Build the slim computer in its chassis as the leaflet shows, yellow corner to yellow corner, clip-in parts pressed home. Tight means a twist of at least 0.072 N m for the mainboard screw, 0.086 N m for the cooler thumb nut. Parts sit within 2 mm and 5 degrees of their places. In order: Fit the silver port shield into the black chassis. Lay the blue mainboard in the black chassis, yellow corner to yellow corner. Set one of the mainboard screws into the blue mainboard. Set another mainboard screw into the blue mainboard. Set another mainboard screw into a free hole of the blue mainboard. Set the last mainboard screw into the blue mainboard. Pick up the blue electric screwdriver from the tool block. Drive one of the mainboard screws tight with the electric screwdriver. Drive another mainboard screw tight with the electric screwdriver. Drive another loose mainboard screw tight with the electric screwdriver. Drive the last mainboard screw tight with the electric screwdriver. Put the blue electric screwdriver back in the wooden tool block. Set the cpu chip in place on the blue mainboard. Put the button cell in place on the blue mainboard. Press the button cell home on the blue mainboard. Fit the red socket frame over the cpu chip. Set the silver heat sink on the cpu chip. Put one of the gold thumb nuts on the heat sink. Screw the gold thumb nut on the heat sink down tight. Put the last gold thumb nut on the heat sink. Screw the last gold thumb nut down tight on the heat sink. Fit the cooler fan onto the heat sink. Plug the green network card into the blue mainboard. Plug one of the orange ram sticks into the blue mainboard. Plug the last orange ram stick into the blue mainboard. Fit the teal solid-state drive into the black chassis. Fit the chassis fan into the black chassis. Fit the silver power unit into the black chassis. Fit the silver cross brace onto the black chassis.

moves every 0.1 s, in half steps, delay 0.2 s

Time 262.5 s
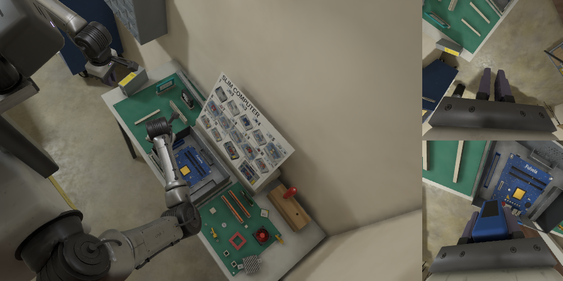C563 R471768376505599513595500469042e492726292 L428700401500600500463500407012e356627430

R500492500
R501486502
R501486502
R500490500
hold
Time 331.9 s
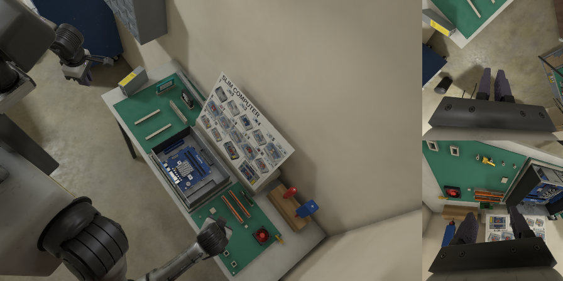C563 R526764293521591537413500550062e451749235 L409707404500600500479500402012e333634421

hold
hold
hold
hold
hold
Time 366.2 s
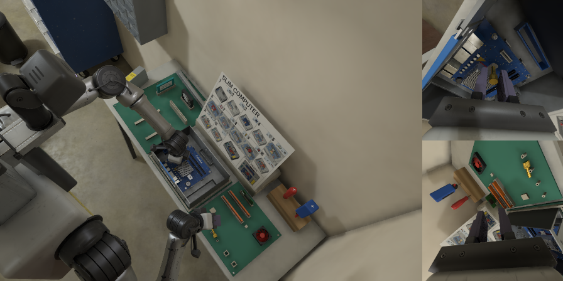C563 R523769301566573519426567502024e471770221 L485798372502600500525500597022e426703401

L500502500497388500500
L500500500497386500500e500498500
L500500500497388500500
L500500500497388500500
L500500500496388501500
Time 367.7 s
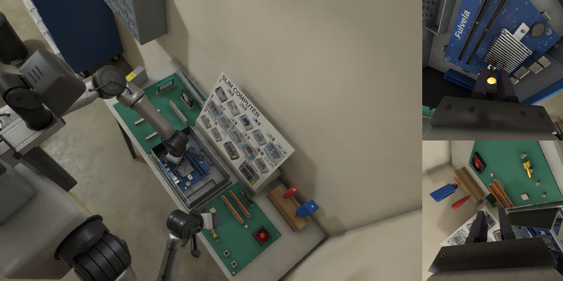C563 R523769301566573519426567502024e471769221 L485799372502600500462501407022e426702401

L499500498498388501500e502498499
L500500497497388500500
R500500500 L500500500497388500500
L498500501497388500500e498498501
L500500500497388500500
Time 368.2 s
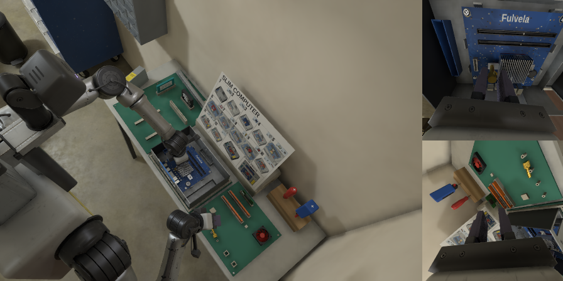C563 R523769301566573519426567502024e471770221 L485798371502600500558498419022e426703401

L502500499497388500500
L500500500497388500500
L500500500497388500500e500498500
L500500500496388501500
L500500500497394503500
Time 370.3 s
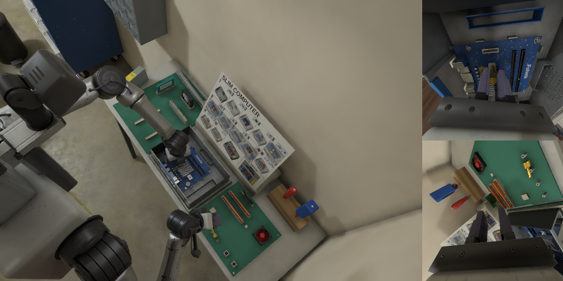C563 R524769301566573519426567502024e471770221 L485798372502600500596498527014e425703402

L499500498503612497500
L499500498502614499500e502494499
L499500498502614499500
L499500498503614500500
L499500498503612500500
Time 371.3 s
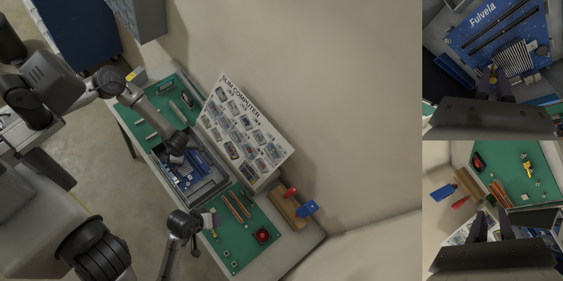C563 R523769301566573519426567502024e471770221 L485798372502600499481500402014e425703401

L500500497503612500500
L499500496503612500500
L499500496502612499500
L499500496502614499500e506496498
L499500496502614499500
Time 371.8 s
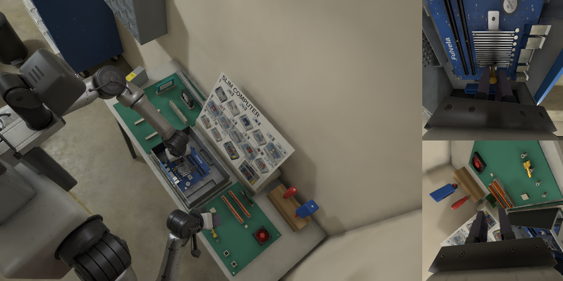C563 R524769301566572519426567502024e471769221 L485798372502600500407502463014e426703401

L499500496503612497500
L497500497503612497500
L497500497502612499500
L497500497503614500500
L497500497503612500500e503494497
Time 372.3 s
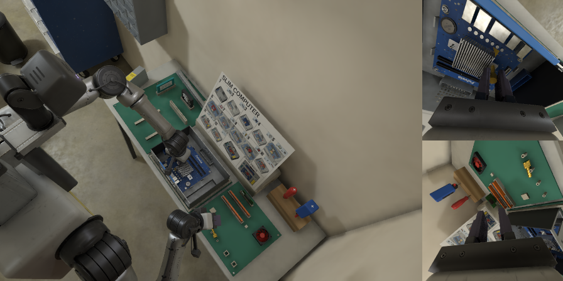C563 R524769301566572519426567502024e471770221 L485799372502600500414502551014e426703401

L497500497503612500500
L497500497503612500500
L497500497503606500510
L497500497503568500507
hold
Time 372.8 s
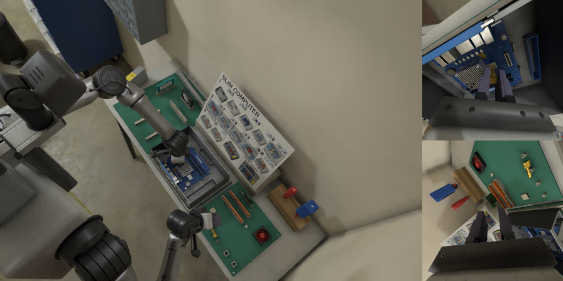C563 R524769301566572519426567502024e471770221 L485799372503600500507500600014e426703401

L496500498500504500500
hold
hold
hold
hold
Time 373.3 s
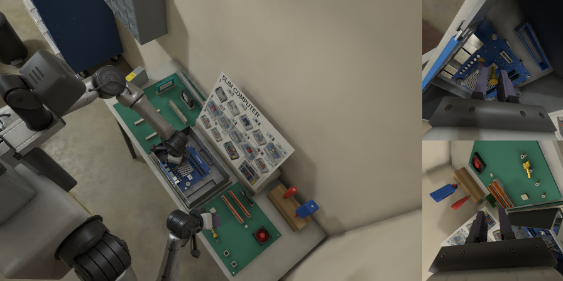C563 R523769301566573519426567502024e471770221 L484799371502600499528500596021e426703401

hold
L500500500498456501500
L502500499498410501500e505498496
L500500500497388500500
L500498500497388500500
L498500501497388500500
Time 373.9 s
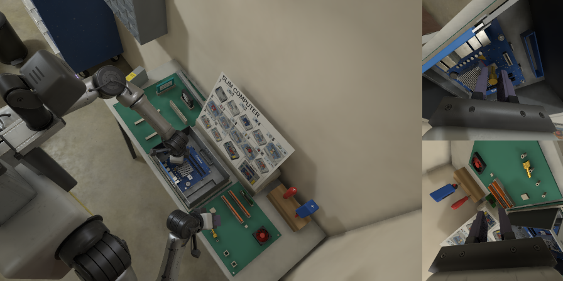C563 R523769301566573519426567502024e471770221 L485799372502600500497500600021e426703401

L500500500497388500500e502498499
L502500499497388500500
L503500500497388500500
L500500500498388501500
L498500501497388500500e500498500
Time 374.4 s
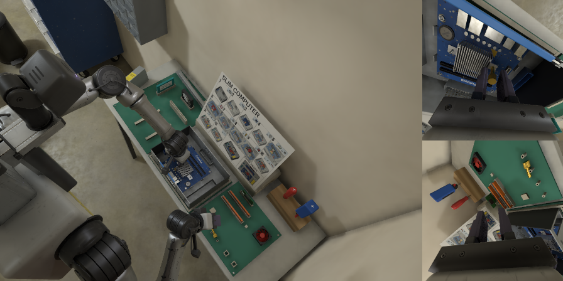C563 R523769301566573519426567502024e471770221 L485798372503600500420502559021e426702401

L500500500497386500500
L500500500497388500500
L499500498496388501500
L500500500497388500500e498498501
L500500500497388500500
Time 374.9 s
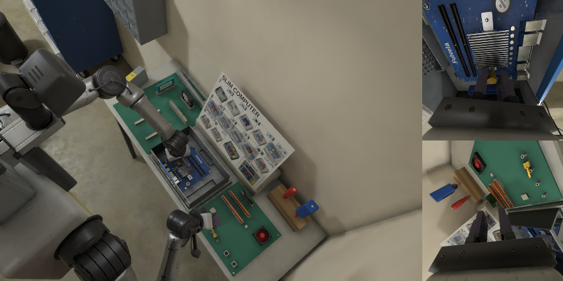C563 R523769301566573519426567502024e471769221 L485798372502600500411502454021e426703401

L502500499497388500500
L500500500497388500500e500498500
L500500500498388501500
L500500500497388500500
L500500500497388500500
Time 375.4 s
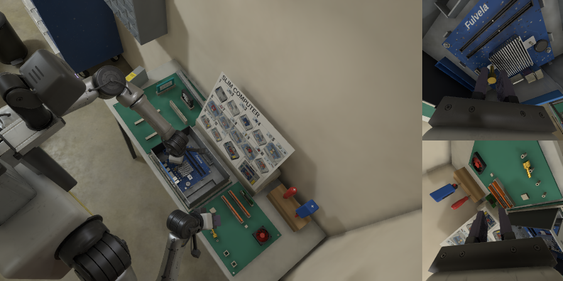C563 R523769301566573519426567502024e471769221 L485799372503600500492500400021e426703401

L498500501497388500500e504498499
L500500500496388501500
L502500499497388500500
L500498500498388501500
L499500498498388501500
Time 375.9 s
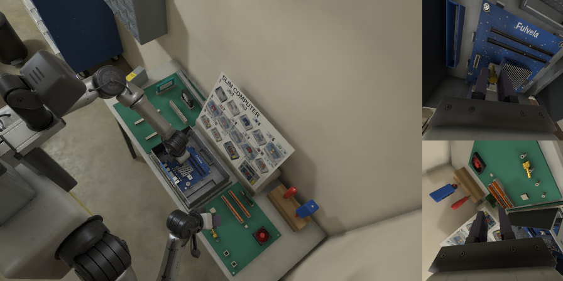C563 R523769301566573519426567502024e471770221 L485799372502600499580498440021e426703401

L500500500497388500500e502498499
L500500500497390500500
L500500500497396500500
L500500500497432500500
L500500500
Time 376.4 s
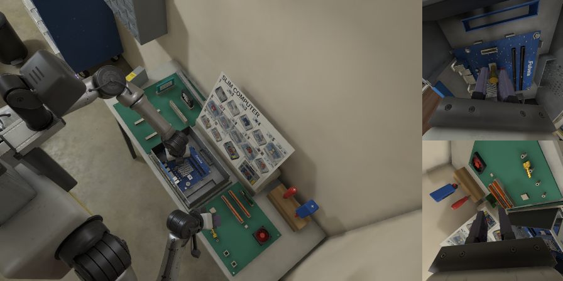C563 R523769301566573519426567502024e471770221 L485798372502600500596498526021e426703401

L500500500500496500500
L500500500500500500488
hold
hold
hold
hold
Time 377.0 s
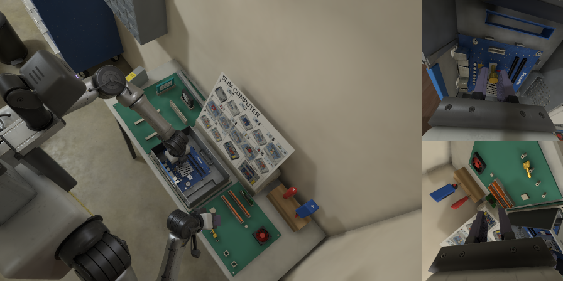C563 R523769301566573519426567502024e471770221 L485798372503600499578498562021e425703402

hold
hold
hold
L499502498501546502500
L499502498503590500500
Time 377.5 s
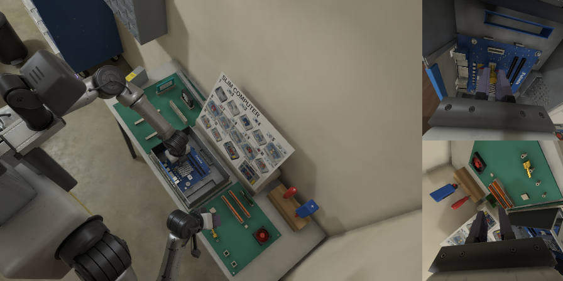C563 R523769301566573519426567502024e471770221 L485798372503600500578498562014e425703402

L499502498503610500500
L499500498503612500500e503494497
L499500498503612500500
L499500498503612497500
L499500498502612499500
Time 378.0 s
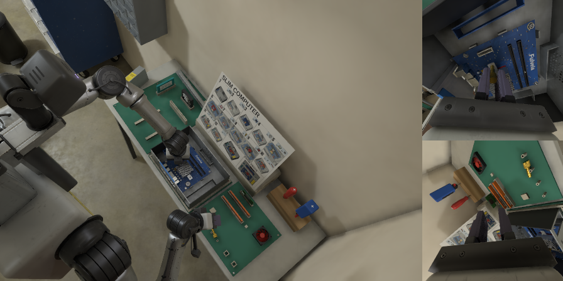C563 R523769301566572519426567502024e471770221 L485798372502600499600498496014e426703401

L499500498502614499500
L499500498503614500500
L499500498503612500500e502494499
L499500498503612500500
L499500498502612499500
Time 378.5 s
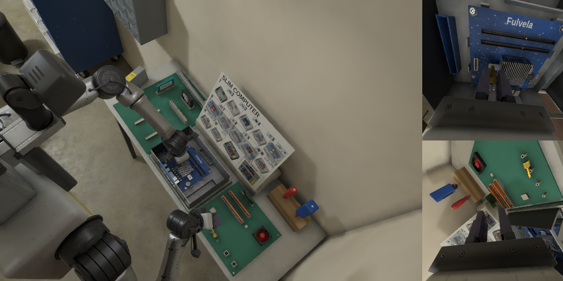C563 R523769301566573519426567502024e471770221 L485798372502600500550499413014e425703401

L499500498502614499500
L500500497502612499500
L500500497503612500500e505494496
L500500497504612499500
L500500497503612497500
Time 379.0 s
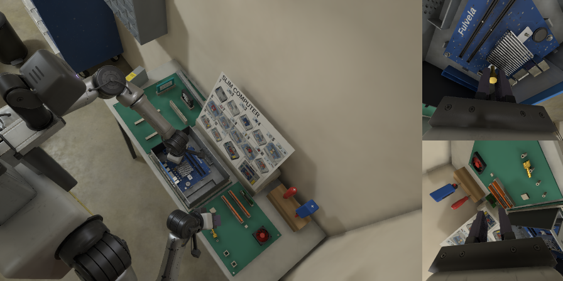C563 R523769301566573519426567502024e471770221 L485798372502600499453500412014e425703402

L500500497502614499500
L500500497502612499500
L499500496502612499500
L499500496503612497500e502494499
L497500497503614497500
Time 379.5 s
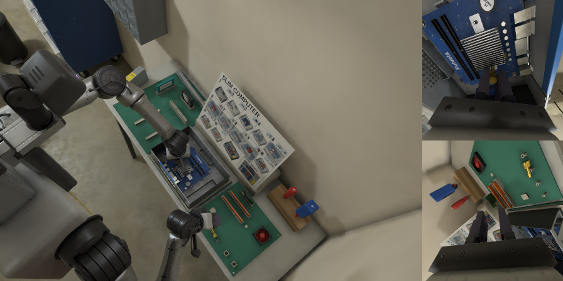C563 R523769301566573519426567502024e471770221 L485798372502600499400502493014e426703401

L497500497503612500500
L497500497503612500500
L497500497503612500500
L497500497503612500500
L497500497503612500500
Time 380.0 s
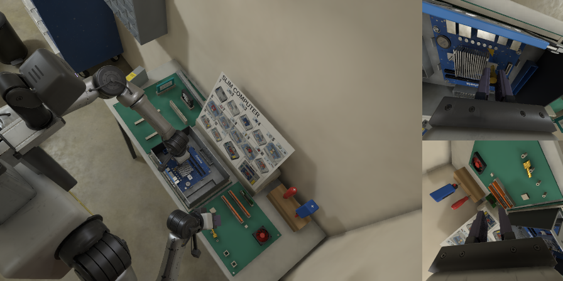C563 R524769301566572519426567502024e471769221 L485798372502600500433502574014e426703401

L497500497503606500510e506496498
L497500497501568502507
L499500498500526500500
L499500498500504500500
hold
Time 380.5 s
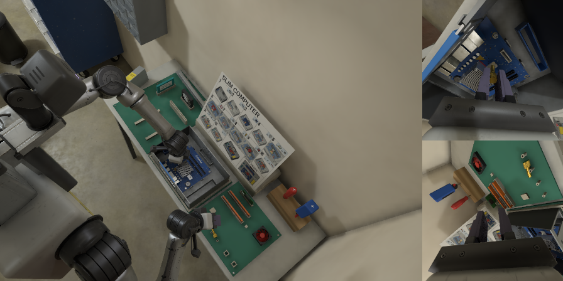C563 R523769301566573519426567502024e471770221 L485798372502600500526500597014e426702401

hold
hold
hold
hold
L500500500500456500500
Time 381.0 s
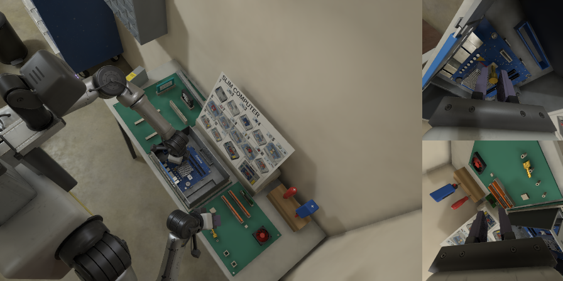C563 R523769301566573519426567502024e471770221 L485799372502600500528500596021e426702401

L500500500497410500500
L500500500497390500500
L498500501497388500500e500498500
L500500500497388500500
L502500499497386500500
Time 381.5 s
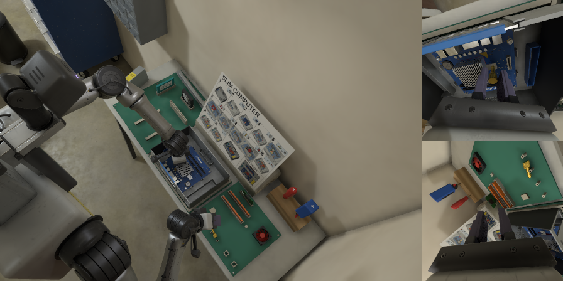C563 R523769301566573519426567502024e471770221 L485799372502600500477501597021e426703401

L500500500496388501500
L500500500497388500500e500496500
L500500500498388501500
L500500497497388500500
L500500500497388500500
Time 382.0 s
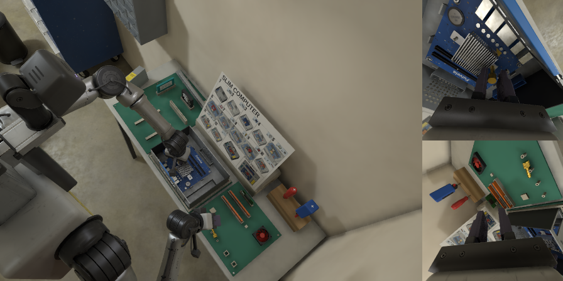C563 R523769301566573519426567502024e471770221 L485799372502600500405502533021e426703401

L498500501497388500500e498498501
L500500500497388500500
L502500499497388500500
L500500500497388500500e500498500
L498500501497388500500
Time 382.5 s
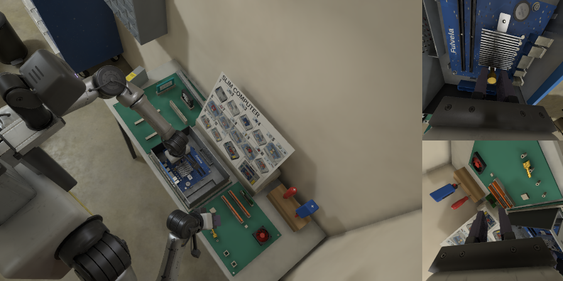C563 R523769301566573519426567502024e471770221 L485799372503600500429502430021e426703401

L500500500497388500500
L500500500496388501500
L500500500496388501500e500498500
L500500500498388501500
L502500499498388501500
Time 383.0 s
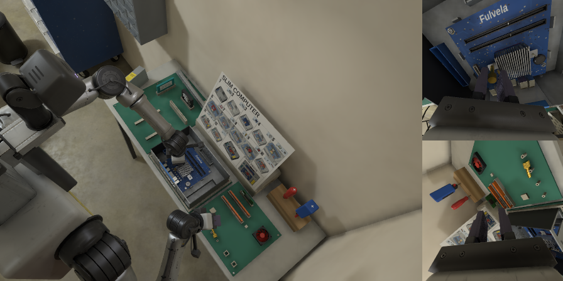C563 R523769301566573519426567502024e471769221 L485799372502600499522499402021e425703401

L500500500497388500500
L498500501497388500500
L500500500497388500500e500496500
L500500497497388500500
L502500499498388501500
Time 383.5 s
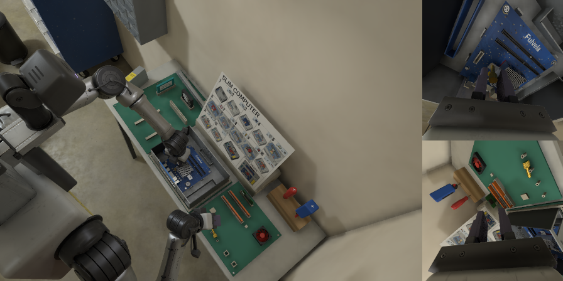C563 R523769301566573519426567502024e471769221 L485799372503600500594497467021e425703402

L500500500497388503500
L500500500497396500500
L498500501499432498500
hold
hold
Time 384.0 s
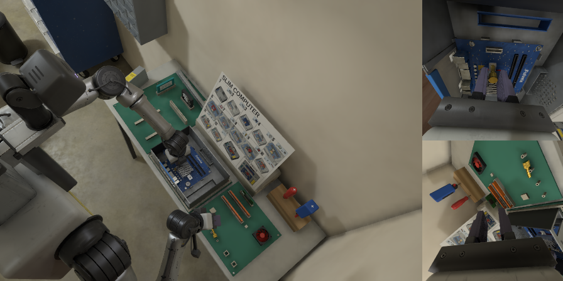C563 R523769301566573519426567502024e471769221 L485799372502600500585498552021e425704401

L500500500500500500488
hold
hold
hold
L499500498
hold
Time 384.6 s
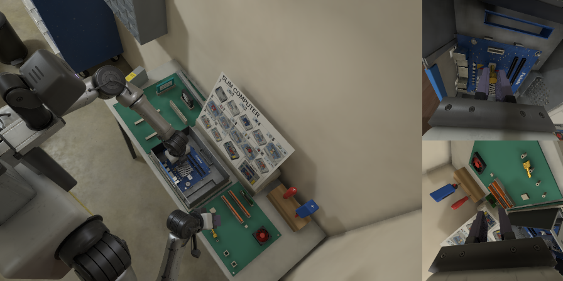C563 R523769301566573519426567502024e471769221 L485799372503600500578498562015e425704402

hold
hold
L499500498501546502500e503494497
L499500498501590502500
L499500498503612500500
L499500498503612500500
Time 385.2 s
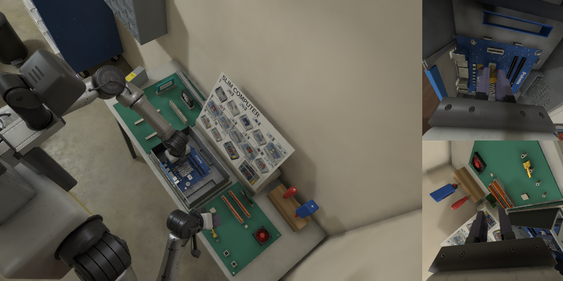C563 R523769301566573519426567502024e471769221 L485799372503600500585498553014e425703401

L499500498503612500500
L499500498502612499500e506494498
L499500498502612499500
L499500498503612497500
L499500498503612497500
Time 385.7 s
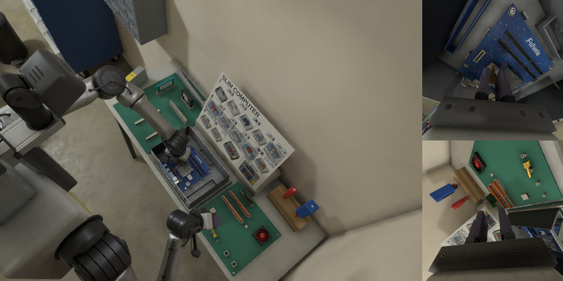C563 R523769301566573519426567502024e471770221 L485799372502600500594498467014e426703401

L499500498503614500500
L499500498503612500500
L499500498503612500500
L499500498502612499500
L500500497503612500500e505494496
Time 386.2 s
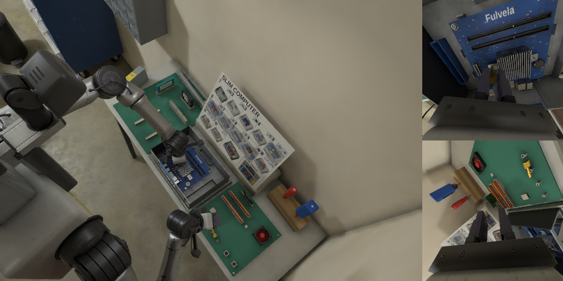C563 R523769301566572519426567502024e471770221 L485799372502600500521500402014e426703401

L500500497503614500500
L500500497504612499500
L500500497503612497500
L500500497502612499500
L500500497502614499500
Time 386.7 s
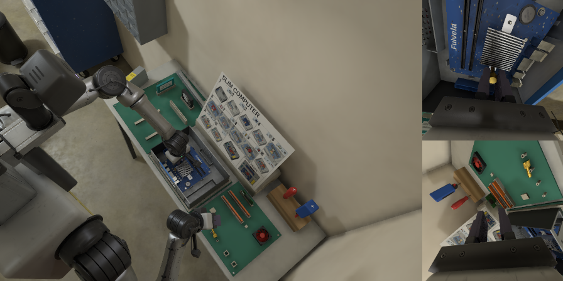C563 R523769301566572519426567502024e471770221 L485799372502600500422501437014e426703401

L500500497503614500500
L499500498504612499500e502492499
L499500498502612499500
L499500498502612499500
L499498498503612500500
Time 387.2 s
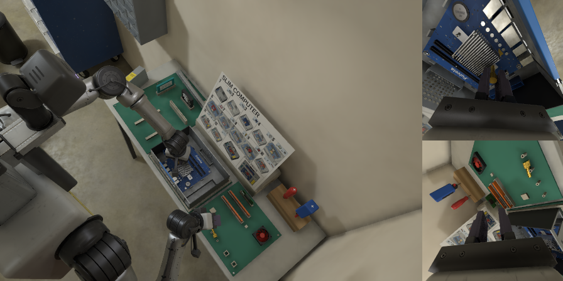C563 R523769301566572519426567502024e471770221 L485799372502600500406502533014e426703401

L499498498503612500500
L499498498503612500500e500494500
L499498498502612499500
L499498498503606500510
L499498498503568500507
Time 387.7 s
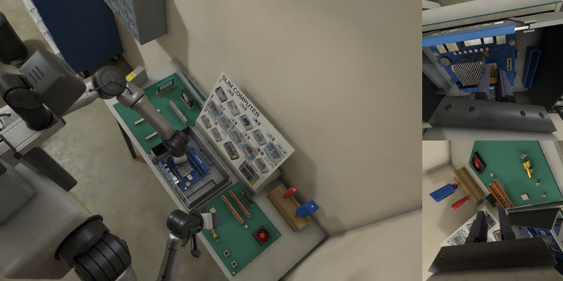C563 R523769301566573519426567502024e471770221 L485799372502600500478501597014e426703401

hold
L499498498500504500500
hold
hold
hold
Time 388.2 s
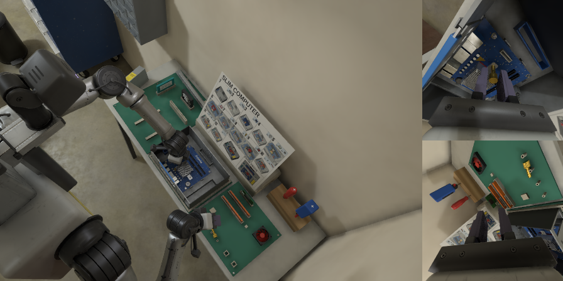C563 R523769301566573519426567502024e471769221 L485798371502600500528500596021e426703401

hold
L500500500499456498500
L500500500497412500500e500496500
L500502500497392500500
L500500500498394501500
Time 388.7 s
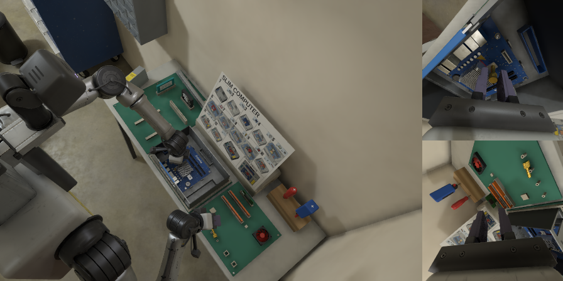C563 R523769301566573519426567502024e471769221 L485798372502600500517500599021e426703401

L500500500498392501500
L500500500497392500500
L500500500497390500500e498498501
L500500500497392500500
L500500500497392500500
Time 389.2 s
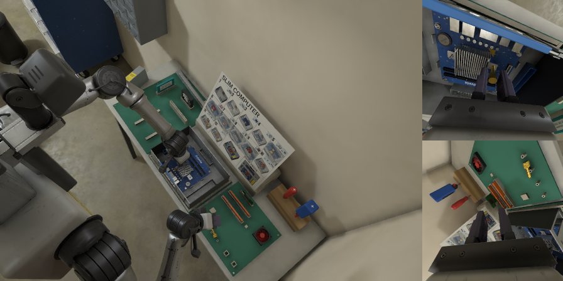C563 R523769301566573519426567502024e471769221 L485799372502600500422502563021e426703401

L500500500497392500500e500498500
L500500500497392500500
L502500499497392500500
L500500500497392500500
L500500500497392500500e500496500
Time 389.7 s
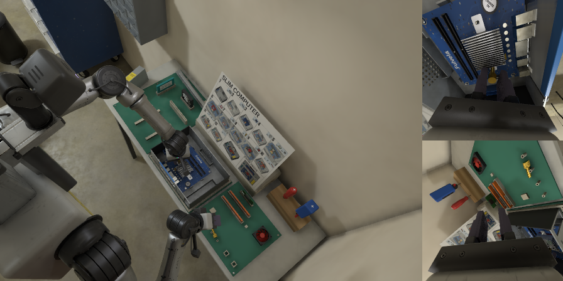C563 R523769301566573519426567502024e471769221 L485798372503600500404502470021e426702401

L500500500497392500500
L500500500498392501500
L498500501497392503500
L500500500497392500500e498498501
L500500500497392500500
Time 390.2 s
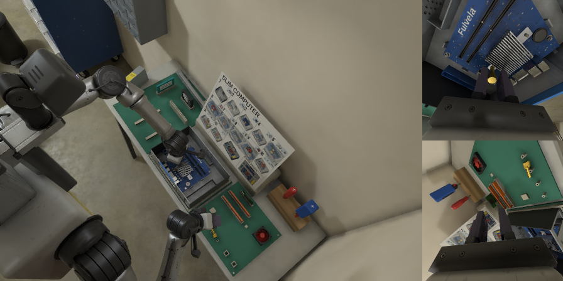C563 R523769301566573519426567502024e471769221 L485799372502600500462501408021e426703401

L502500499497392500500
L500500500497392500500
L500500500498392501500e503496497
L499500498498392501500
L502500499497392500500
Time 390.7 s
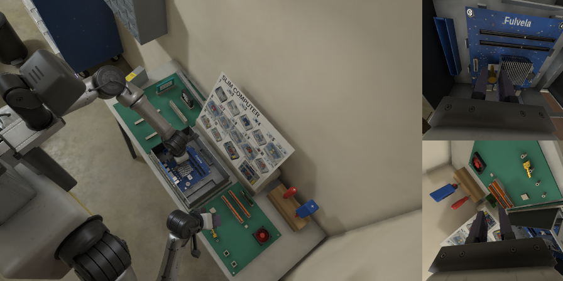C563 R523769301566573519426567502024e471770221 L485799372503600500563498422021e425703401

L500500500497392500500
L498500501497398500500
L500500500498434501500
L500500500
L500500500500496500500
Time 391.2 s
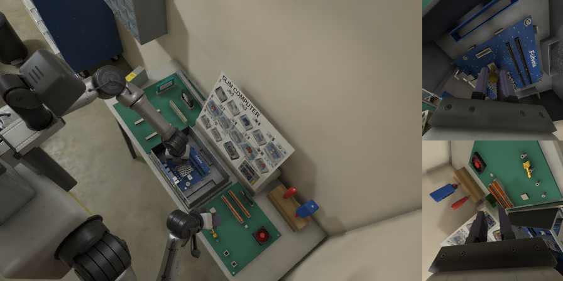C563 R523769301566573519426567502024e471770221 L485798372503600500600497497021e425703401

L500500500500500500488
hold
hold
hold
hold
hold
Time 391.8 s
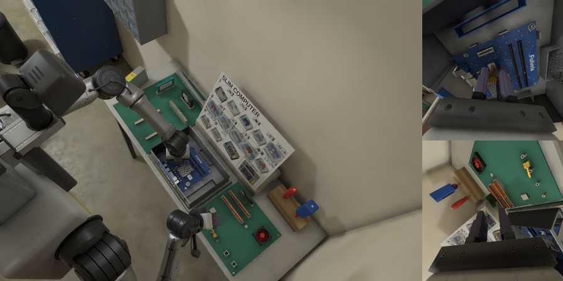C563 R523769301566573519426567502024e471770221 L485799372502600500600498509016e425703401

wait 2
L500500500502540499500e502492499
L500500500502580499500
L500500500503600500500
L500500500503600500500
L500500500503602497500
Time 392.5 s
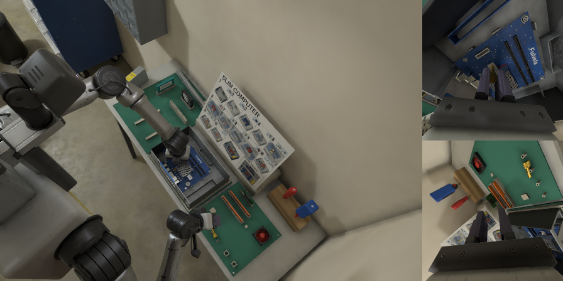C563 R523769301566572519426567502024e471769221 L485799372502600499598498481014e426703401

L500500500502600499500
L500500500502600499500
L500500500502600499500e504494499
L502500499503602500500
L502500499504602499500
